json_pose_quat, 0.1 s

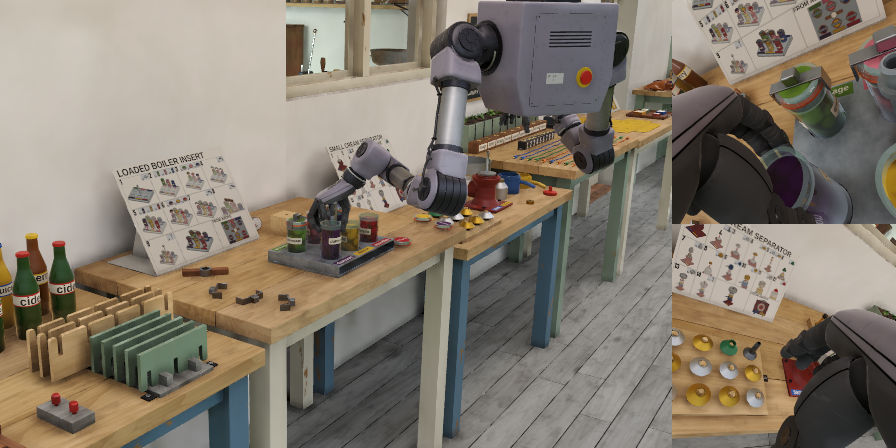R 496 -329 317, 6 0 -100, 100 0 6, 96, tips 15 -12 123, 26 105 124, 5 106 125, -16 106 122, -40 102 103. L 296 419 117, -1 1 -100, -50 -86 0, 46, tips 15 -14 125, 23 -74 125, 5 -76 125, -12 -43 56, -28 -40 51. Base. Camera -1535 1304 709, 86 -42 -28, -44 -90 2
{"right": {"position": [0.496, -0.329, 0.317], "rotation": [0.022, 0.707, 0.707, 0.023], "gripper": 0.096, "thumb": [0.015, -0.012, 0.123], "index": [0.026, 0.105, 0.124], "middle": [0.005, 0.106, 0.125], "ring": [-0.016, 0.106, 0.122], "little": [-0.040, 0.102, 0.103]}, "left": {"position": [0.296, 0.419, 0.117], "rotation": [0.001, -0.965, 0.260, 0.007], "gripper": 0.046, "thumb": [0.015, -0.014, 0.125], "index": [0.023, -0.074, 0.125], "middle": [0.005, -0.076, 0.125], "ring": [-0.012, -0.043, 0.056], "little": [-0.028, -0.040, 0.051]}, "base": [0.000, 0.000, 0.000]}

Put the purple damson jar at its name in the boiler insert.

{"left": {"position": [0.296, 0.419, 0.101], "rotation": [0.001, -0.966, 0.260, 0.008], "gripper": 0.031, "thumb": [0.024, -0.077, 0.091], "index": [0.020, -0.040, 0.113], "middle": [0.005, -0.045, 0.112]}}
